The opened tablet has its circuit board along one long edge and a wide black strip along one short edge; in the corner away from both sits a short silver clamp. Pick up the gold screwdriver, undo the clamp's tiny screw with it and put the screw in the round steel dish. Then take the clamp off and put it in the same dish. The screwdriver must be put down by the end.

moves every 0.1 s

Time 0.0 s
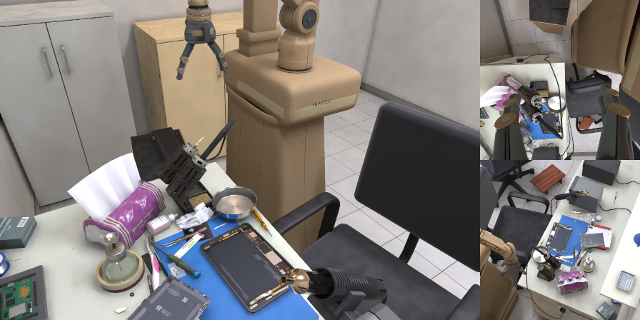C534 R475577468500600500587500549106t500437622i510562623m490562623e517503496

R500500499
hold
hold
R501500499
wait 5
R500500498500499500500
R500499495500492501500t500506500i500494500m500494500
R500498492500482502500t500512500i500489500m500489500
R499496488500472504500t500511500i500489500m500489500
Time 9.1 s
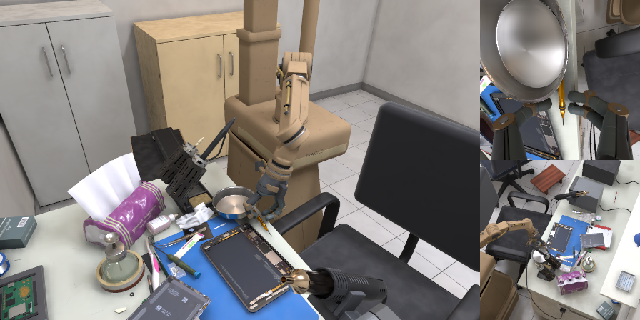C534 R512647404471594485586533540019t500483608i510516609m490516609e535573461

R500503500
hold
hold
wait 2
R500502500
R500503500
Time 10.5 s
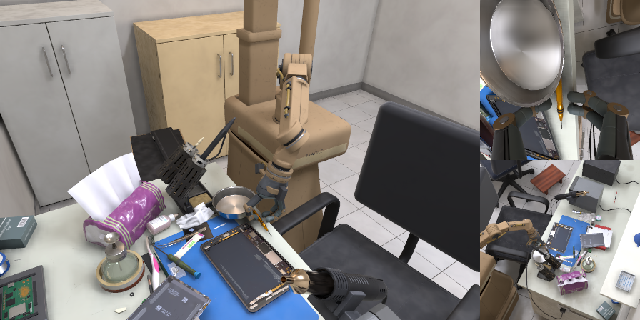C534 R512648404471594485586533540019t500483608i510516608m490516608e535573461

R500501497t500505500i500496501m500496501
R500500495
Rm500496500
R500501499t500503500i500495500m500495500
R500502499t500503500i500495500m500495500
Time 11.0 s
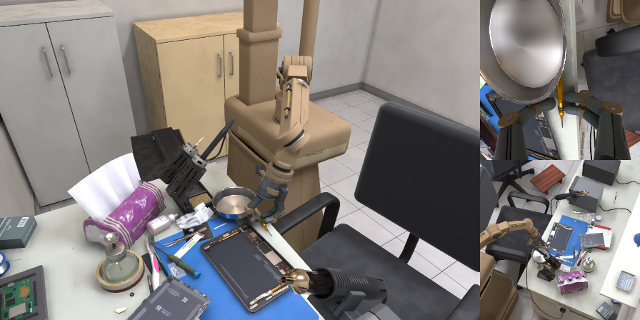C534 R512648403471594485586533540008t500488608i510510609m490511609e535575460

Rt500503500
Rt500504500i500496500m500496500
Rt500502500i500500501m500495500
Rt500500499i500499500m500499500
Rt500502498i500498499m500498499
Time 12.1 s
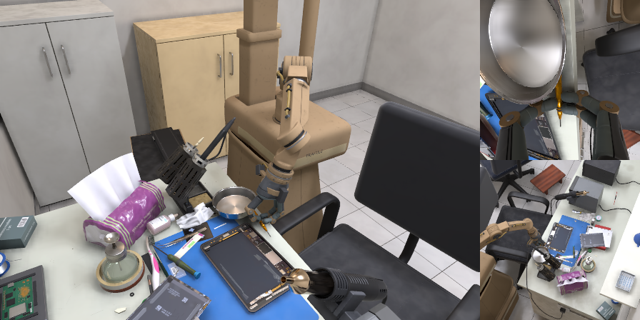C534 R512648403471594485586533540004t500490608i510508609m490508609e535575460

R508501493
R510501492
R510501492
R510501492
R510501492t500504497
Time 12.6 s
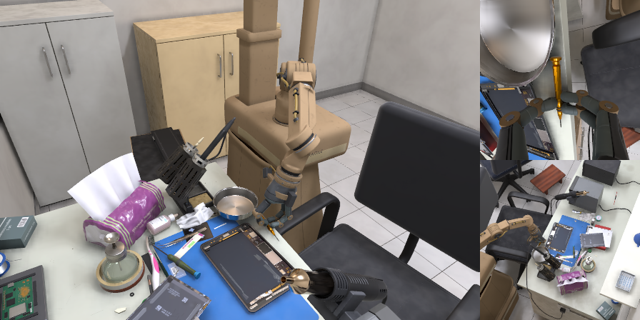C534 R516648399470594485586533540004t500489609i510508609m490508609e538579458

R506500495t500501499i500499499m500499499
Rt500499500i500501500m500501500
Ri500502500m500502500
Rt500498500i500503500m500503500
Rt500497500i500503500m500503500
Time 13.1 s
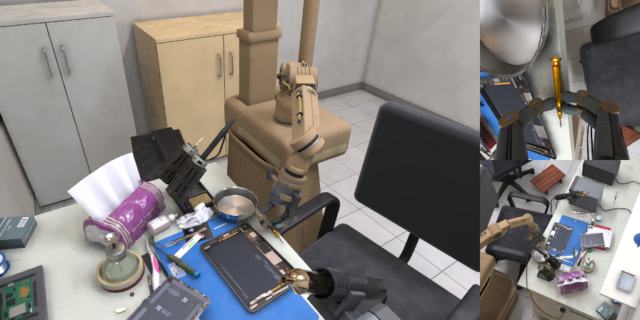C534 R518648398471594485586533540005t500489608i510508609m490508609e538581458

Rt500494500i500506500m500507500
Rt500496500i500506500
hold
hold
hold
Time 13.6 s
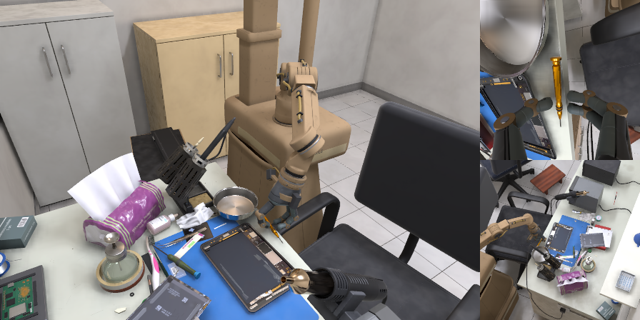C534 R518648398471594485586533540018t500484608i510515609m490516609e538581458

R500499500
hold
R499500499
R498501498
hold
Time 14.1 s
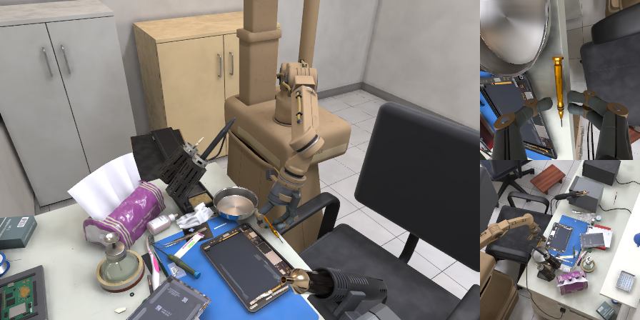C534 R518648397471594485586533540018t500483608i510516609m490516609e538581458

hold
R498500503
R496501508
R495501510
R495501511
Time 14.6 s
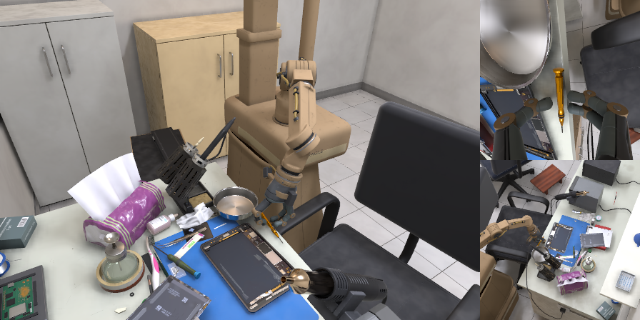C534 R516649401471594484586533540018t500483608i510516609m490516609e537577459

R495501510
R496501509
R498501506
hold
hold
Rt500504499i500498500m500497500
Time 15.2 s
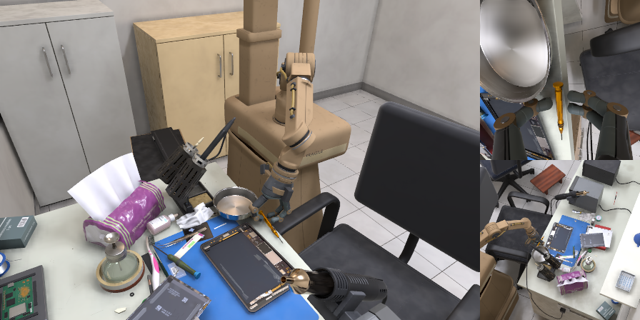C534 R515649404471594485586533540018t500483608i510516609m490516609e537573461

Rt500505499i500496500m500495500
Rt500505500
Rt500499500i500500501m500499500
Rt500501499i500499499m500499499
Rt500503498i500497499m500497499
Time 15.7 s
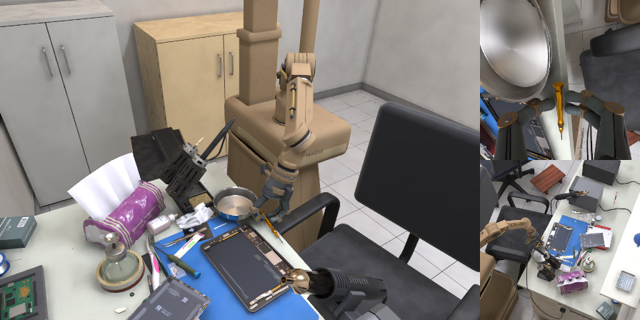C534 R515649404471594485586533540010t500487607i510513609m490512609e537573461

Rt500505497i500496498m500496498
Rt500504498
Rt500503499i500497499m500496498
R500500500
Rm500497499
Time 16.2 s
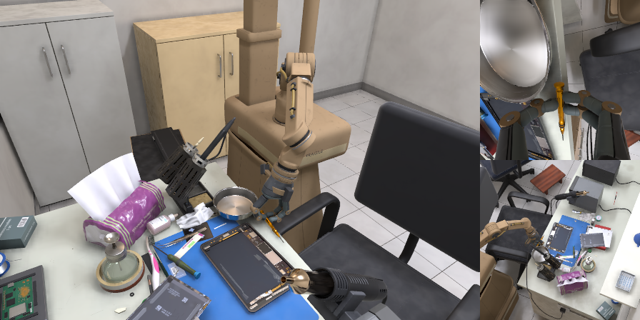C534 R515649404471594485586533540004t500491606i510510608m490510608e537573461

R501499500t500503499
R501499501i500498500m500498500
R501500501t500502499
Rt500501500i500499500
Rm500499500
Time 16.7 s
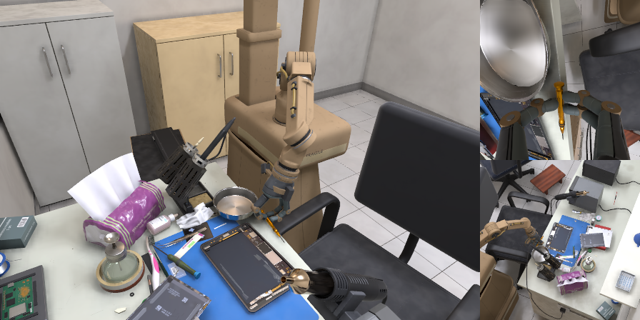C534 R515649405471594485586533540004t500491607i510510608m490509609e537572461

Rt500501500
Rt500499500i500500501m500500501
hold
hold
hold
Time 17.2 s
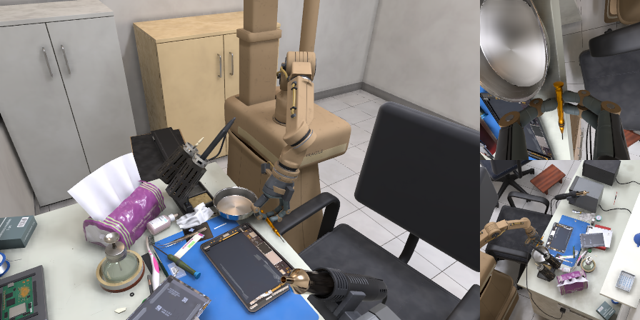C534 R515649405471594485586533540006t500490607i510510609m490510610e537572461

Rt500503499i500498499m500498499
Rt500505498i500497498m500496498
Rt500506497i500495497m500495497
Rm500495497
Rt500506496
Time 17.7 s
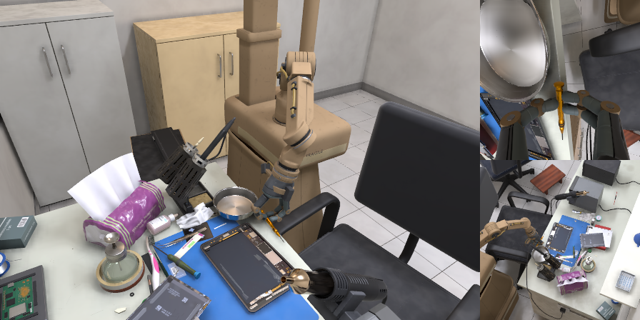C534 R515649405471594485586533540003t500491607i510509608m490509609e537572461

Rm500495498
hold
Ri500496499
hold
R501497500t500511492i500493496m500492495
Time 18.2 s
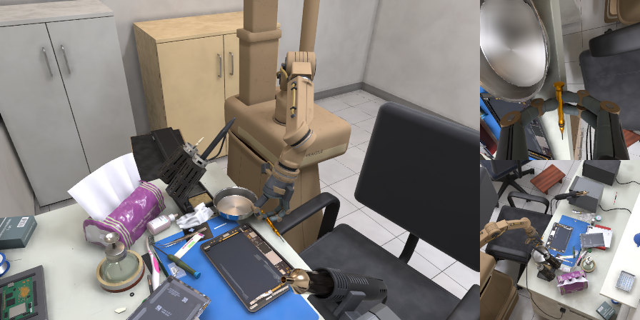C534 R516649405471594485586533540003t500491607i510509609m490509609e537572461

R503493500t500515488i500489493m500488493
R504487499
R505480497t500515488i500488494m500487493
R505477496t500515487i500488493
R505478495
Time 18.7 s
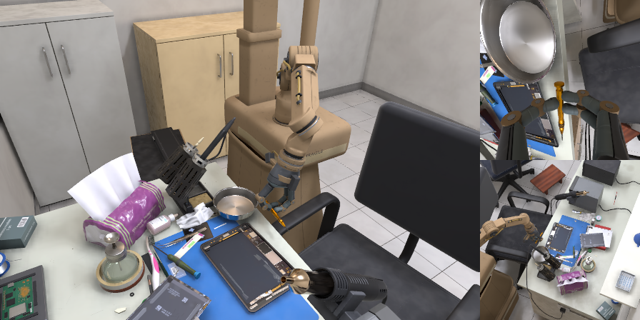C534 R518639404471594484586533540002t500492608i510509609m490508609e538569463

R503485496
R501494498
hold
hold
R504499495496505497500
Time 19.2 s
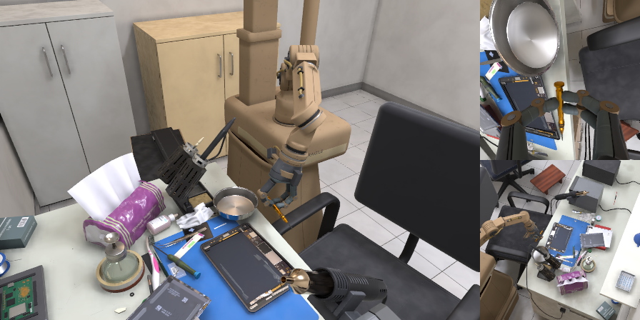C534 R519636403471594485586533540002t500492608i510509609m490508609e539569463

R508497489492511493500
R512494482487516488500
R515492478483520485500
R516488477482522483500t500516486i500489494
R515486476482523482500
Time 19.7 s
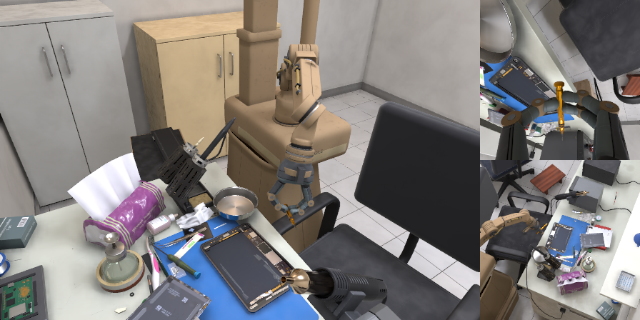C534 R526633393485594468598517503002t500492608i510509609m490508609e538568463

R514484476482523481500
R513482476483523480500
R511480476484523479500
R510478477484523478500
R508476478484522477500
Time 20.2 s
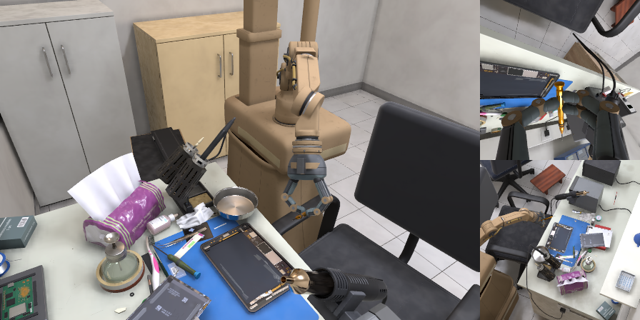C534 R534621379500581442586470458002t500492608i510509609m490508609e538567464

R507475478485522476500t500515485m500488494
R505473479485522475500
R503472480485521475500
R501471482486521474500
R500471483487521473500
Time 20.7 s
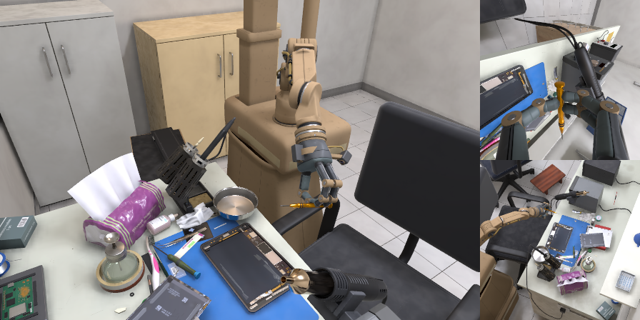C534 R536607369506563423544429445002t500492608i510509609m490509610e538565465

R498470485486520473500
R495468486485518475500
R487465485482512491500
R479463484479508510500
R478459486477506519500t500515484
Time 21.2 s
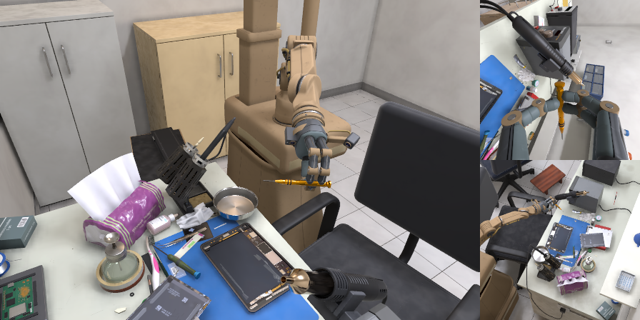C534 R529585359494531405513406469002t500492608i510509609m490509610e537564466

R481455489477506521500
R483453494477506521500
R485458498478507517500
R485480499482508498500
R483504498486507479500
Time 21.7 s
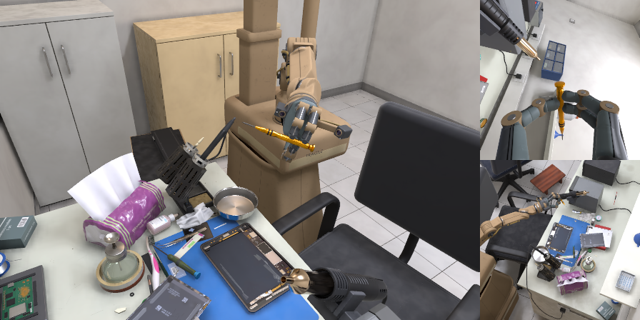C534 R520566357479494402530405500002t500492607i510509609m490509610e537565465

R481516498488507470500
R480519499488507469500
R479520502487507470500
R478521504487508470500
R477522505487509470500
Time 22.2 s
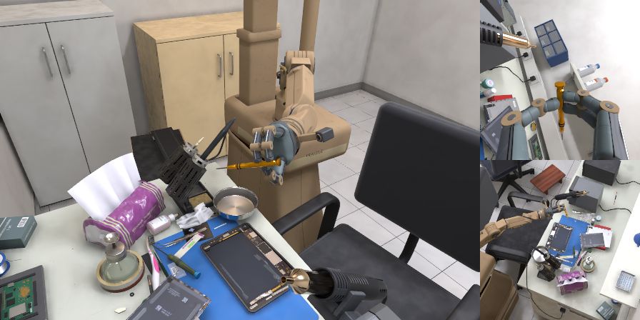C534 R507577358459488410470408526002t500492607i510509609m490509610e536572461

R476523507486509472500
R476525509485510473500
R477526511485511474500
R477527514485511475500t500515483i500489495
R477528516484511476500
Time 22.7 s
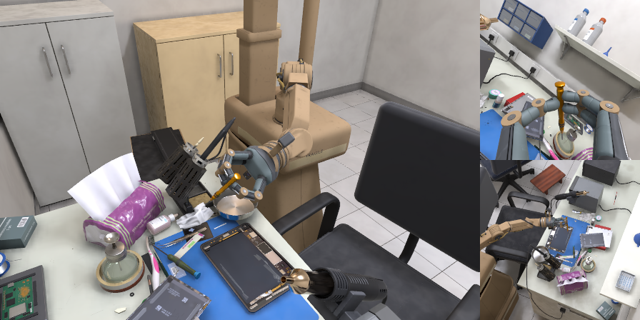C534 R495590364439490421441440554002t500492607i510509609m490509610e535579458

R478529517484512477500
R479529519484513478500
R480530522483514480500
R481529523483514482500
R485524519487512486500
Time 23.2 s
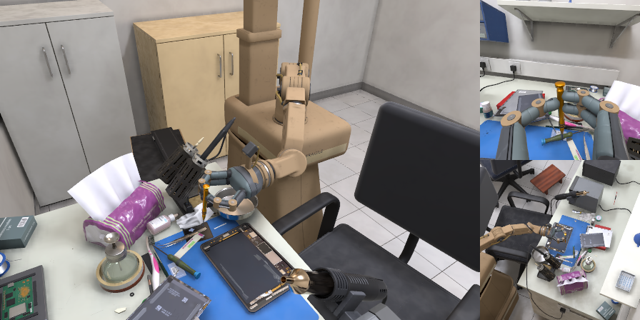C534 R482607375419496441442487580002t500492607i510509609m490509610e535587457

R490517514491509490500
R495509508495505495500
hold
hold
hold
R501501500
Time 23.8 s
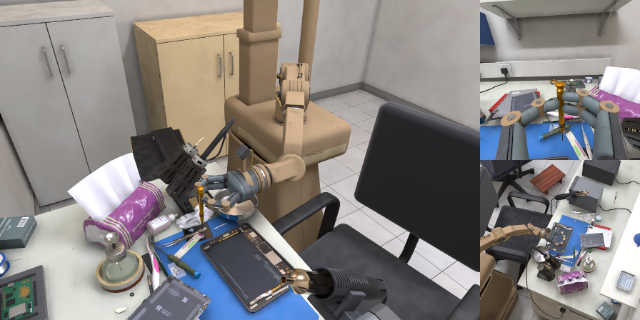C534 R480611379414498448448499586002t500492607i510509609m490509610e534589456

R500506500e500505500
R500513499e500514500
R500519499e501520500
R500521500e500521500
R500519500e500519500
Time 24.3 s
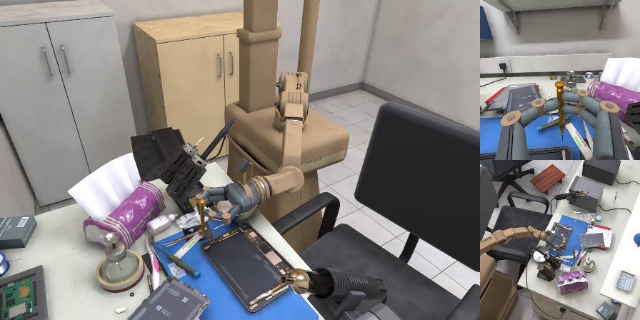C534 R480620379414498448448499586002t500492607i510509609m490509610e534597456

R500513500e500513500
Rt500516483m500489495
hold
hold
hold
